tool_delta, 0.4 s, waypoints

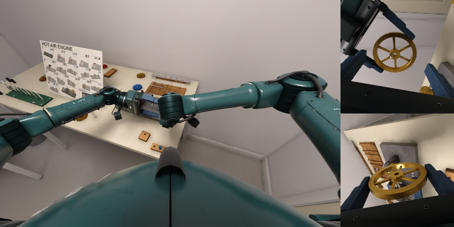R 1 406 353, 0 78 63, -28 60 -75, 99. L -54 406 363, 96 19 -18, -15 96 23, 110. Base. Head 0 50. Camera 561, 0 77 64, 100 0 0

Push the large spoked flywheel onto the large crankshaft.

R490465488486491539490 L522506497482498564454 B500500500 E504498
